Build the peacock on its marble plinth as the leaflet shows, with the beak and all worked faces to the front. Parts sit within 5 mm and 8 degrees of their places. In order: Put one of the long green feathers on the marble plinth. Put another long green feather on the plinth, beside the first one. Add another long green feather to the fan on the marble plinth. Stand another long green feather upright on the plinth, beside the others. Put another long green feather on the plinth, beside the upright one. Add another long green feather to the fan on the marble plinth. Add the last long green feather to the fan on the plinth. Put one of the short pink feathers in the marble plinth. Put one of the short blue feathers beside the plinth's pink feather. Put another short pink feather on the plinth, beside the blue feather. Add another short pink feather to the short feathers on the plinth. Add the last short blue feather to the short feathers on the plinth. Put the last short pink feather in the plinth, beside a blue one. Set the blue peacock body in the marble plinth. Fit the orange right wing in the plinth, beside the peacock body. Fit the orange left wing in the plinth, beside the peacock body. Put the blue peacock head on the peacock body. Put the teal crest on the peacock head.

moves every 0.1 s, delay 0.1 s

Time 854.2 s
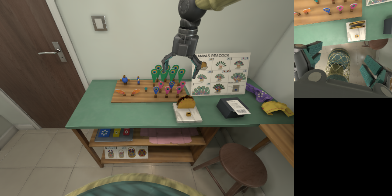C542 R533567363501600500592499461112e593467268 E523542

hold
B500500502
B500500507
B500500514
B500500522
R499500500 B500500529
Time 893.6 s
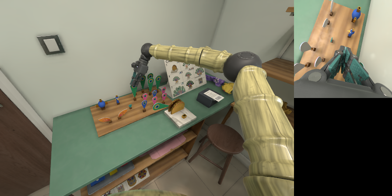C539 R476610424460589478450499587002e588549356 E500539

R500499500
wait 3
R499498500
R499496500
R500494500
R500493499
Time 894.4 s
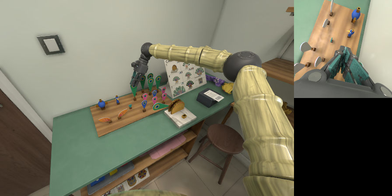C539 R476609425460589478450500587002e587548356 E500539

R500494499
R500495500
R500497500
hold
hold
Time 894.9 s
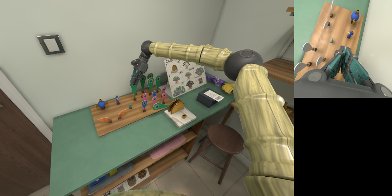C539 R476606425460589478450499587002e587547355 E500539

R499497500
R499495500e501502500
R500491499
R500487499
R501480498
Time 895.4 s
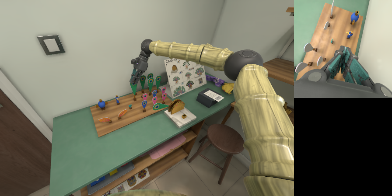C539 R476602424460589478450499587002e587546355 E500539

R502474495501500498500
R504469490502500496500
R506465486503500494500e504474490
R510464481504500492500
R513466476505500490500
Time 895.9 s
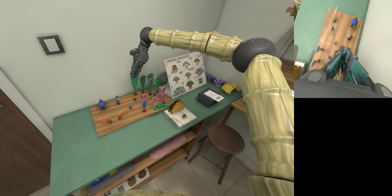C539 R480584417469594483451499587002e590533350 E500539

R518471470507500487500
R522478465507499485500e513463477
R525487463507499485500e514467477
R527497463507500484500e514469476
R528506462507500484500e514473477
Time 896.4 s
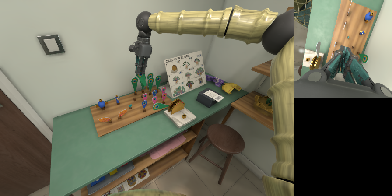C539 R492576400493600496450500587002e598513337 E500539

R528514463507500485500e513478479
R529521467507500486500e512482482
R527524470506500487500e509487486
R524526476505500489500e506492490
R521526483504500491500e505496494
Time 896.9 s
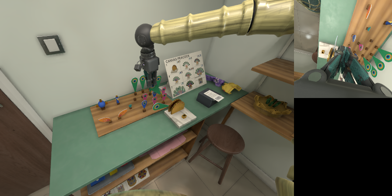C539 R507587383517598510450500587002e604504328 E500539

R518523489503500493500e504499498
R514519493502500495500
R510514497
R507509500500500499500
R505505501
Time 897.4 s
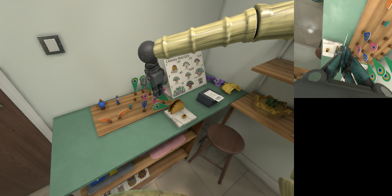C539 R514596379524596513450501587002e606505327 E500539

R502503501
hold
hold
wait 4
R500500502
R501501503
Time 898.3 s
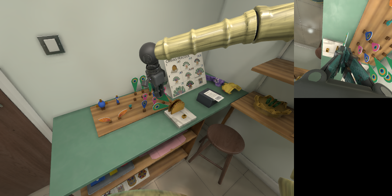C539 R515597380524596513450501587002e606505327 E500539

R501502503
R501502502
R502503501
R504505502
R505506503
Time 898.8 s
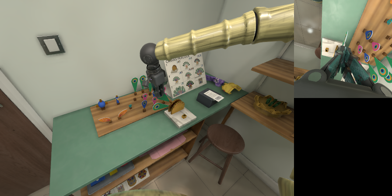C539 R516599381524596513450501587002e607506328 E500539

R506507504
R507508504
R507507503501500500500e505506501
R504505502e503505501
R502502501501500499500e500502501
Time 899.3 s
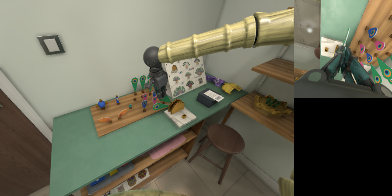C539 R519602383524596513451501587002e609508328 E500539

hold
hold
R501501501
hold
R501501501500500499510
R501501501500500499507
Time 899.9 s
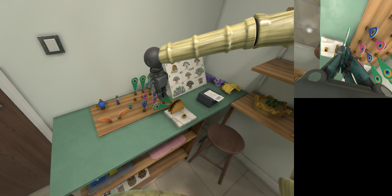C539 R519602383524596513451501587004e610509328 E500539

hold
hold
hold
hold
R500500500
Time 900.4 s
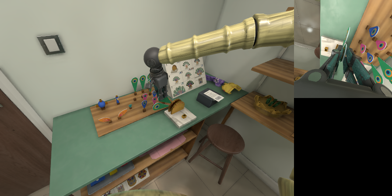C539 R519603383525596513451501587013e609508328 E500539

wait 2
R499499499
R497497498
R494493497
R491490495
R488486493
R486483492
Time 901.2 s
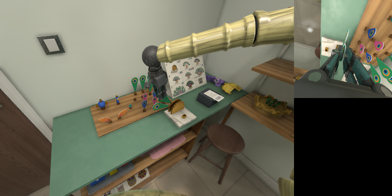C539 R516599381525596513451501587013e606505328 E500539

R483480494500500501500e492493499
R481480498499500502500
R482483506498500503500
R484486514498500504513
R486491524497500506500
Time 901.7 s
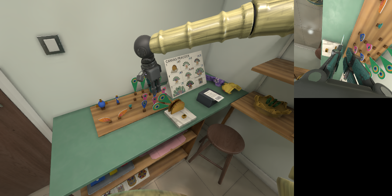C539 R507589382522597511451501587014e601503329 E500539

R487496533496500508500e495517515
R488500541495500509500e495523519
R489502547495500510500e493525521
R489503551495500510500e490527522
R488504552495500510500e487529522
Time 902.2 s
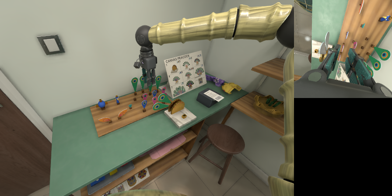C539 R500588403506600502451501587026e597515339 E500539

R488505552495500510500e484530522
R488505551496500511500e481530522
R488505551496500511500e478530521
R489506549496500510500e474530521
R489508544496500509500e472528519
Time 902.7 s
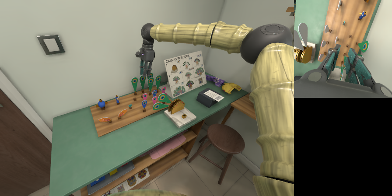C539 R494590431487599491450501587026e584531351 E500539

R491511538497500508500e473527516
R493511531498500506500e477523511
R495510524499501505500e481519510
R496509516499501503500
R498508509500500502500
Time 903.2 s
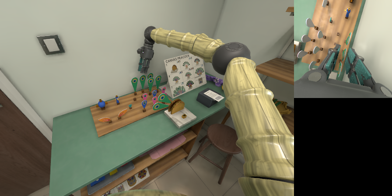C539 R490596449475596485451501587026e572543358 E500539

R499505504
R500503501
R500502500
hold
hold
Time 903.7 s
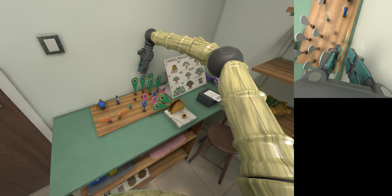C539 R490598450474595485450500587026e571545358 E500539

hold
R500501500
R500503500
R500507500
R500511501
R500516501
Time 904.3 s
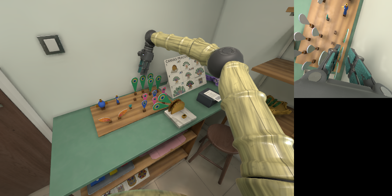C539 R490602451474595485450500587026e572546359 E500539

R500518501
R500516500
R500513500
R499509499
R499506499
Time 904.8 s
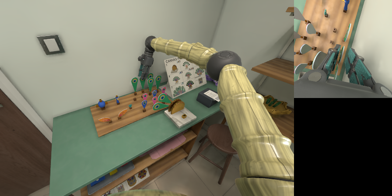C539 R490609451474595485450500587026e572549359 E500539

R500502500
hold
hold
R499499499500500500474
hold
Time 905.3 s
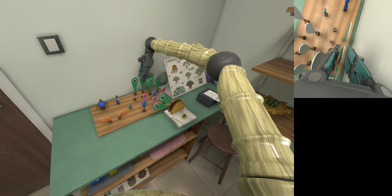C539 R490610451474595485450500587020e572549359 E500539

R500500500
hold
R500500500
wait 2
R500498500
R500495500e501501500
R500490500
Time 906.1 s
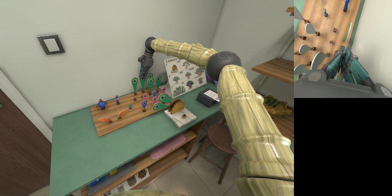C539 R490609451473595485450500587002e572549359 E500539

R500485500
R499478499
R499473499
R500466499
R501462498e496484496
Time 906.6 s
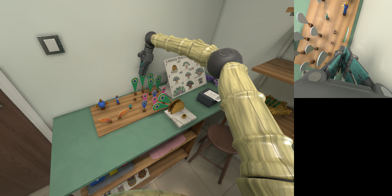C539 R490598451474595485450500587002e571543358 E500539

R503460494500500499500e500483495
R504458490501500498500e504478492
R507457485501500497500e509474489
R509457480501500497500e513472487
R513458476502500496500e519470485
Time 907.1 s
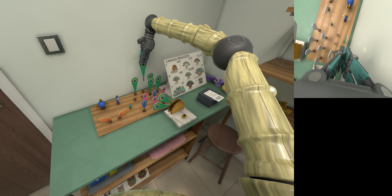C539 R493573444477597488451500587002e575530353 E500539

R515460472502500495500e523470482
R518464467502499495500e527471480
R520471464502499494500e530474478
R523479461502500494500e534477477
R524486459502500494500e536480476
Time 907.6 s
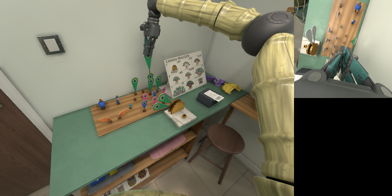C539 R503556426487599493451500587002e591515341 E500539

R526497458502500495500e538486476
R526506458501499495500e538490476
R525515459501499494500e536494478
R523522461502500494500e534498480
R521530464502500494500
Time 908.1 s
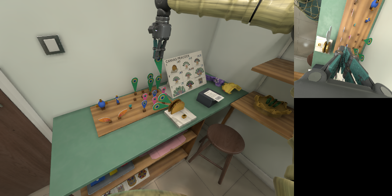C539 R516559406497600498450500587002e612510328 E500539

R519534468501500495500
R517537473501500496500
R515536479501500496500e519510493
R512531484501500497500
R510526489501500498500
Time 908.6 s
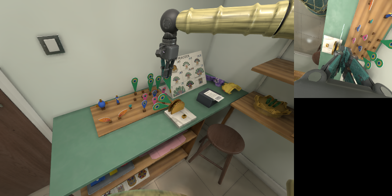C539 R525577390505600501450501587002e623513322 E500539

R507520493
R505515497500500499500
R503509500
R501505501
R500502500
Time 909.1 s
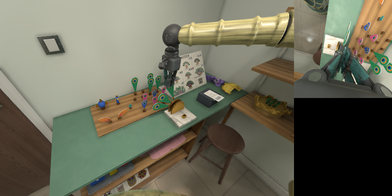C539 R529586388507600502450501587002e625515321 E500539

hold
hold
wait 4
R501503501
R502506503e502506502
R502507503e502507503
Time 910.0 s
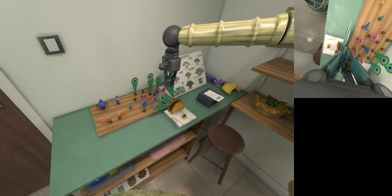C539 R529587389507600502450501587002e626516322 E500539

R502506502
R502507501
R503509501
R503510502
R503509502
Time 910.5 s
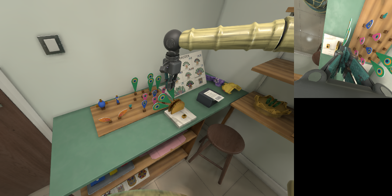C539 R531592390506600502450502587002e627518323 E500539

R502506501
R501503501
hold
hold
R501503501500500500510
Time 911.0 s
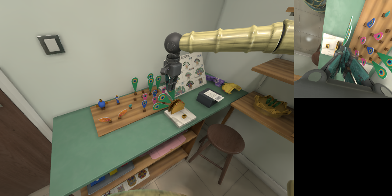C539 R531594390506600502450502587002e627519323 E500539

R501503501500500500507
hold
hold
R499498499
hold
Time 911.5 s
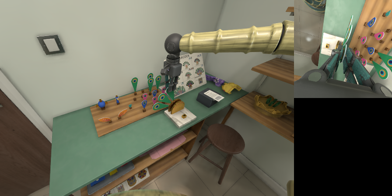C539 R532594390506600502450502587013e627519323 E500539

hold
R499498499
R498496499
R497492498
R495488497
R493482496e496494499
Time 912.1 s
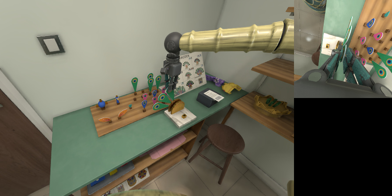C539 R531592390506600502450502587013e627517322 E500539

R491478497e495493499
R490477499e493491500
R489478503
R488482511500500501500
R488488518499500502513
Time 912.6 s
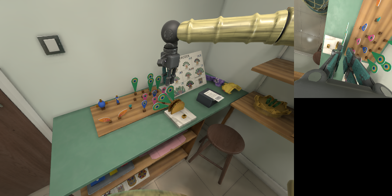C539 R526580390506600502450501587013e622513323 E500539

R488496526499500502500
R488502534499500502500e481509519
R487507541499500503500e478514523
R486511546499500504500e475516525
R485512549499500504500e472517526
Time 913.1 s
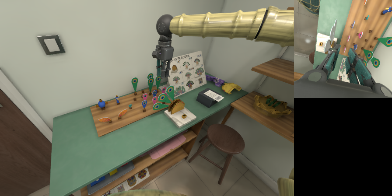C539 R519580408501600499450501587026e610518334 E500539

R484512549499500504500e469517526
R484513549499500503500e467519525
R485513549500500503500e465520525
R485513549500500504500e464521523
R485514547500500504500e461523523
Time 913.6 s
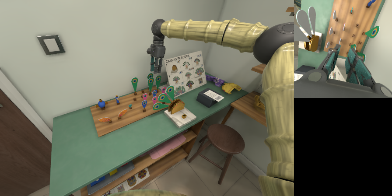C539 R510588438494600495450501587026e591529348 E500539

R487515542500500503500e462524521
R489516537500500502500
R491515529500501502500
R493514522
R496512515501500501500
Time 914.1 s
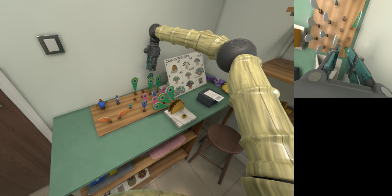C539 R505595455489599492451501587026e573540357 E500539

R497509509
R499506504
R499503501
R500501500
R500500500
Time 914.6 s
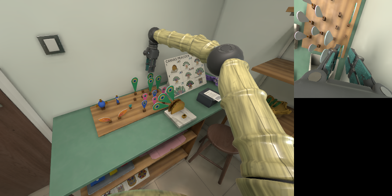C539 R503599458489599493450500587026e570543358 E500539

hold
hold
hold
R500501500
R500504500
R500509500
